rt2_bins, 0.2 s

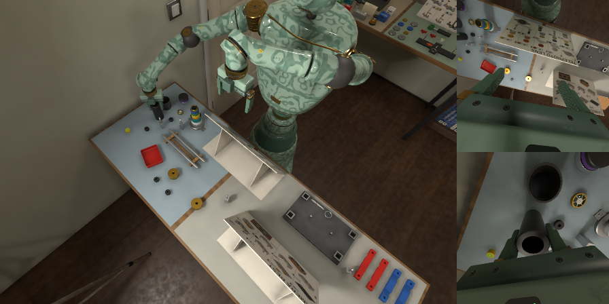R 513 -514 864, 0 0 -100, -72 69 0, 51. L 476 -3 1294, 0 0 -100, 0 100 0, 110. Base. Camera 924 343 1941, -38 -30 -87, -66 75 2

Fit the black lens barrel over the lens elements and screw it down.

0 128 128 140 128 128 128 161 128 128 128 128 128 128 0 128 128 128
